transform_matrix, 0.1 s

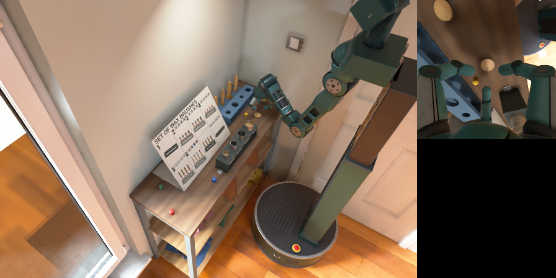R 421 -129 65, -1 0 -100, -58 81 0, 48, tips 0 -32 137, 28 16 137, -28 16 137. Base. Camera 18 1042 1233, 34 -54 -77, -84 -54 1
matrix: -0.813 -0.583 -0.008 0.421 -0.583 0.813 -0.002 -0.129 0.007 0.003 -1.000 0.065; gripper: 0.048; thumb: 0.000 -0.032 0.137; index: 0.028 0.016 0.137; middle: -0.028 0.016 0.137
base: 0.000 0.000 0.000

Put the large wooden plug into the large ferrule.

matrix: -0.781 -0.625 0.000 0.421 -0.625 0.781 0.003 -0.120 -0.001 0.002 -1.000 0.041; gripper: 0.049
